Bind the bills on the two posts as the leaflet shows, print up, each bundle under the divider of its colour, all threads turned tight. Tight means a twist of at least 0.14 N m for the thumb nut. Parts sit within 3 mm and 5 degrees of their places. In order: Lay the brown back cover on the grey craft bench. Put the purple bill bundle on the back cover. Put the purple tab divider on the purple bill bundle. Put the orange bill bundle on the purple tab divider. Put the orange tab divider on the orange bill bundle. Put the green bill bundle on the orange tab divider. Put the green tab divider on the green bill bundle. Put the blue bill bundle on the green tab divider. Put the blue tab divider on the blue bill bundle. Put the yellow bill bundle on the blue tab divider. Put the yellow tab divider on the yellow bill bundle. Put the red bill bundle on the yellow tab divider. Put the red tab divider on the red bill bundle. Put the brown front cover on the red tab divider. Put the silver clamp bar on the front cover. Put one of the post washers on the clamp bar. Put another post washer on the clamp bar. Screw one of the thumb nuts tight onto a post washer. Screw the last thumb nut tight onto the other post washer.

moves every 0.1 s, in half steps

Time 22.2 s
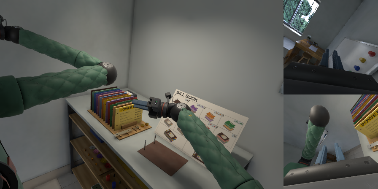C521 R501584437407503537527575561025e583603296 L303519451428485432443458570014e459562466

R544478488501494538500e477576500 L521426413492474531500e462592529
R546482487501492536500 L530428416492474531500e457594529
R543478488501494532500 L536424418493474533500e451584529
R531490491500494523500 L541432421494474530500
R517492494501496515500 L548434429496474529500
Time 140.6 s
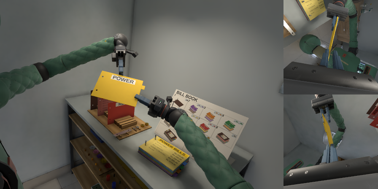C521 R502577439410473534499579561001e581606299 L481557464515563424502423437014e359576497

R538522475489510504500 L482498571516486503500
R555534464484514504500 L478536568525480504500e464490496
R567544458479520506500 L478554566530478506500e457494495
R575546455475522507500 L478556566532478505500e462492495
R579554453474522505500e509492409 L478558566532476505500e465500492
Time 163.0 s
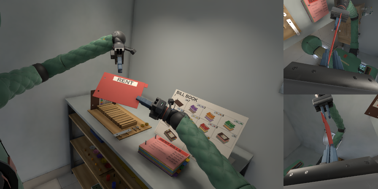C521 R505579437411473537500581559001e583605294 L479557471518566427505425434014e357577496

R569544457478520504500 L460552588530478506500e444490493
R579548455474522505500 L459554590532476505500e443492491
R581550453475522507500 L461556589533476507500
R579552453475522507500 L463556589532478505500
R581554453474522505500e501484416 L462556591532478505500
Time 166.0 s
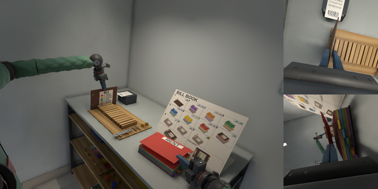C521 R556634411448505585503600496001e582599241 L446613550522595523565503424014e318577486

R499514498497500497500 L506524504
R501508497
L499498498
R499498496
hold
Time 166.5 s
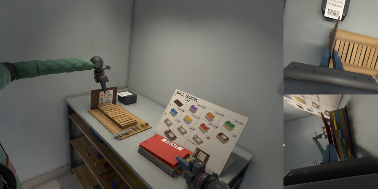C521 R556636411448507585504600495001e582599241 L446616550522595523565503424014e319578486

hold
hold
R501496497502500499513 L499496498500500500486
hold
hold
hold
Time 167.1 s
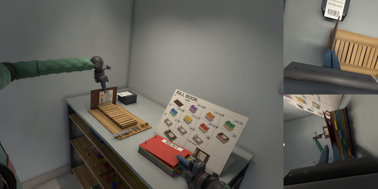C521 R556635411448506585504600495014e582599241 L446616551522595523565503424002e319578487

R504498492 L500490496
R511498483 L500478496
R522494468 L500454496
R533488456 L499428496
R535468451 L499406498
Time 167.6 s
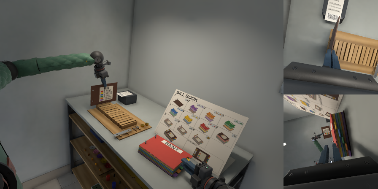C521 R561634404448506585504600495014e581597236 L446605550522595523565503424002e320576487

R532434454 L499394498
R513408472504496500500e503456480 L501388497
R486402497512490498500e508474510 L501390497
R461414521518484497500e512500538 L506396487497502499500
R442430539524480495500e515522563 L513404467491506499500
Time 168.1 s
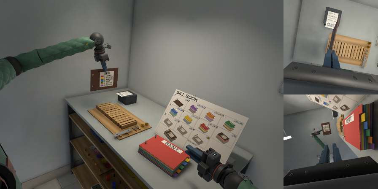C521 R559612402441499581506600505014e581589232 L447577549523595521564501423002e325571489

R430438548528476496500e517532579 L524426440484512497500
R427444551528476496500 L534458415477518496500
R425444552528476494500 L539478400473522495500e534500511
R425444552528476494500 L539488393468524495500e531502510
R427446549528476496511 L539488393468522495500
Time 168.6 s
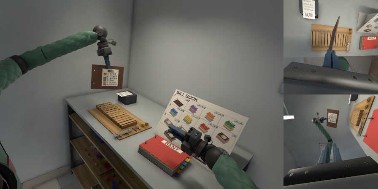C521 R539598417424484564507595531014e585596253 L457569526528596494549480415002e332569492

R427446549528476496500 L539488393468522495500
R427444549528476496500 L541488393470524494500
R427444549528476496500e498520614 L541486393470522494500
R432448547526478495500 L539486393468522495500
R436450541526480495500 L538486392468524495500
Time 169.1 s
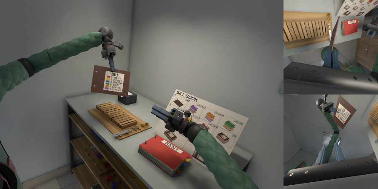C521 R520584430412475540502584555025e585602280 L467566498528588462530455416002e340572494

R452462531520484497500 L537486394468522495500
R467472519513490500500 L539486393468522495500
R482484509506494500500 L539486393470522494500
R492492501504498499500 L537484394470522494500e556526507
L535484399470522494500e553524506
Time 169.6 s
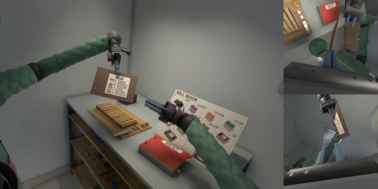C521 R514579435409473531498578562025e583604292 L477562471521573435511432427002e352577496

L533486406471520496500
L528488426477516496500
L517492449484510497500
L508494469490506497500
L501496487
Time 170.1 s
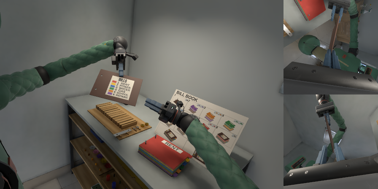C521 R514580435409473532498578562025e583604293 L482561458515561423501422438002e360582496

hold
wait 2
R501498497
R499498498
R487494500
R472488506
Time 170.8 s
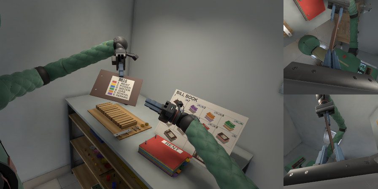C521 R513579435409473532499578562025e583604293 L483561457515561423501422438002e360582496

R454482513e496496534
R444480517
R451484516
R465488509
R484490502
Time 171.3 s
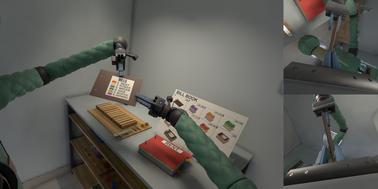C521 R501576439409473532498578562025e582603300 L482561458515561423501422438002e361582496

R495494498
hold
R499498498500500500475
hold
hold
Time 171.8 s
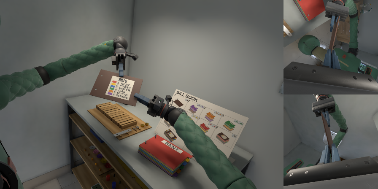C521 R500576440409473532498578562003e582603300 L482561458515562423501422438002e360582496

hold
R500498496 L500496496500500500512
hold
hold
hold
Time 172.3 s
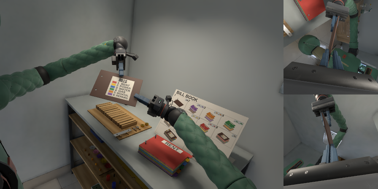C521 R501576440409473532499578562002e582603300 L483561457515562423501422438014e361582496

L499494498
R499496498500500500500 L498488507
R500496496 L496480518
R509502490496502501500 L491464538
R520510486493506503500 L489450555
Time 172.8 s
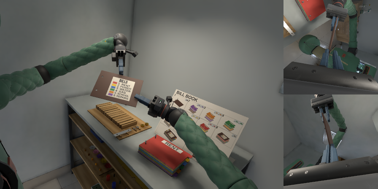C521 R502577439409474533499580560002e582602299 L481556464515561423501422438014e361580497

R538522477489512504500 L491450567503498503500
R556534466484516504500 L500466562507494506500
R571544456479520506500e511496415 L516512520512490510500
R576548452475520507500 L528562472517488511519
R578552452475520507500 L534588449518486513500
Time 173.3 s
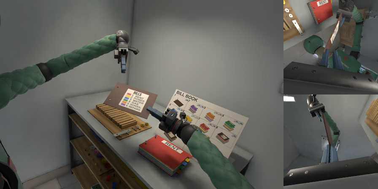C521 R519588429418478552504590544002e585602279 L485560470516570430512428431018e363577497

R579552453475522507500 L535592451519484512500
R577552456475522507500 L533592464522482513500
R579554453474522505500 L530596478523480517500
R581554453474522505500e497478424 L525598486526480518500
R581552453475522507500e496476431 L521598492528480517500e519506499
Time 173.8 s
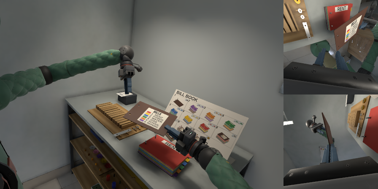C521 R540603418432488572505598521002e585597254 L493586463515585449534447422033e365581497

R579552453475522507500 L515600499528480517500
R577554454476522505500 L509600501529480515500
R571558456478520504500 L504604505529480515500
R559560463481516505500 L496600508529482515500
R543564473486512503500 L490604512531484514500
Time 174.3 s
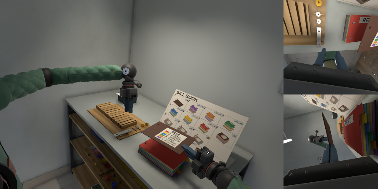C521 R559619407446501584502600500002e582592237 L494614464508596475554474420033e367583497

R528566483491508504500 L482604515533484513500
R511552494e500518511 L477596517530484512500
R501532497e501514515 L475580518527486509500e502512499
R497514499 L480556514520490507500
L486532507512494504500
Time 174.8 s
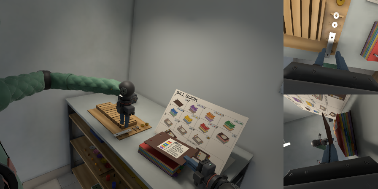C521 R562630405448503585501600497002e581595236 L490635468501600498565498424033e366587496

L491514504507498502500
L494504502
hold
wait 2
R496496501
L496496501
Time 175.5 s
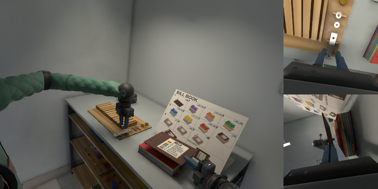C521 R562630405448503585501600497002e581595236 L489637469500600500565500424033e365587496

R496496501
hold
hold
hold
R486498509499500498500 L500508500
R477500519 L499518498
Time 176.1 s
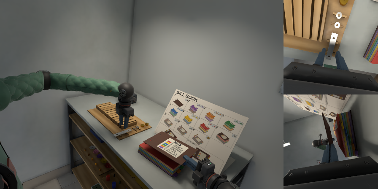C521 R561630406448504585501600497002e582595237 L489637469500600500565500424033e365588496

R472500523499500498500 L499522498
R475500520 L499522498498502501500
R483504511499500498500 L499522498
R493508503 L497522499
R497510499499500498500 L497522499
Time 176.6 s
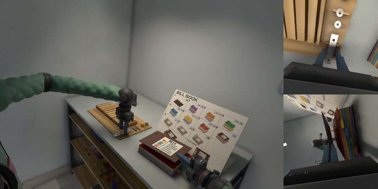C521 R556631410448505585503600496002e582597241 L489644469500600499564500423033e365591495

R497510499 L497520499
R498510501499500498500 L499512498
R498510501
R499506498
hold
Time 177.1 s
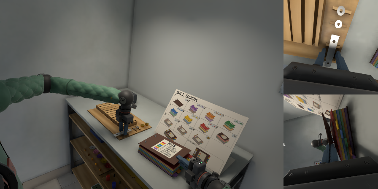C521 R556635410448507585504600495002e582598241 L489647469500600500564500423033e365592495

hold
hold
R498496501499500498512 L497498499500500500467
hold
hold
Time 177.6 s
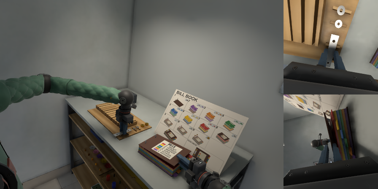C521 R556635411448507585505600494014e582597241 L489647469500600500564500423021e365592495

hold
R499498498 L497494499
R503496490 L497486499
R510496481 L499470498
R522496468 L506446493499498498500
R531490458 L518430485495498498500
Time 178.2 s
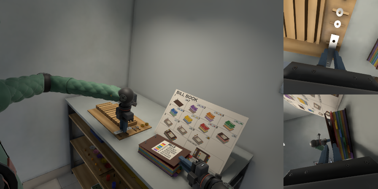C521 R559635407448507585505600494014e582596238 L489642468500600499565499424021e366590496

R533464456 L545438466484496497500
R529438459 L570458448476494498500e583502499
R522428468 L583472443480494499500
R516430475e501464485 L587476442489494498500
R509450484e502474493 L586480444500494500500
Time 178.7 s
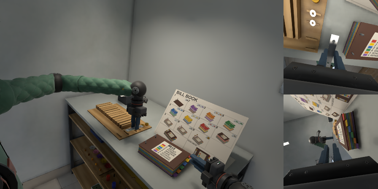C521 R566621397448507585505600495014e580587228 L508631456502599485568488428021e384589495

R503466490e502486499 L585480449511492502500
R499484496e503500507 L577486456520494503500
R497492499e504504509 L567492462522496502500
Re504504511 L541506478517496500500
L518514491
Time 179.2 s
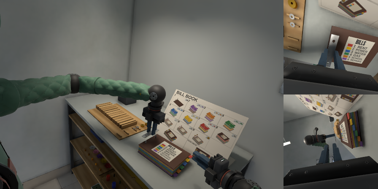C521 R567617396448507585505600495014e580585227 L527629445500600499572500431021e409586491

L499514498
hold
hold
hold
hold
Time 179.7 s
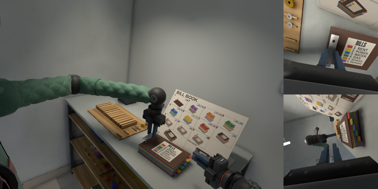C521 R567617396448507585505600495014e580585227 L527631445500600500572500431021e410587491

L501504502
L501512502
L498514501
L496510501
L496508501
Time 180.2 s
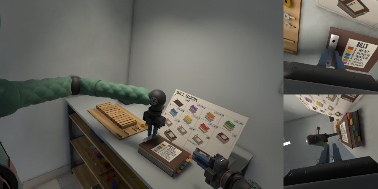C521 R567617396448507585505600495014e580585227 L528634445500600500572500431021e410589491

L498508501
L497510499
L497510499
L498510501
L498508501
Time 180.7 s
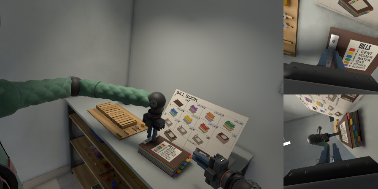C521 R567617396448507585505600495014e580585227 L528638445500600500572500431021e409590490

hold
hold
hold
L498498501500502500511
hold
hold
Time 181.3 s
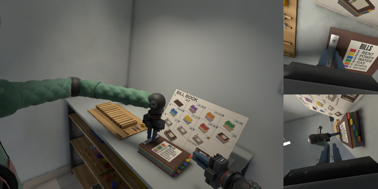C521 R567617396448507585505600495014e580585227 L528639446500600500571500430027e410591490

hold
L497490499
L497476499
L491464510
L478460532
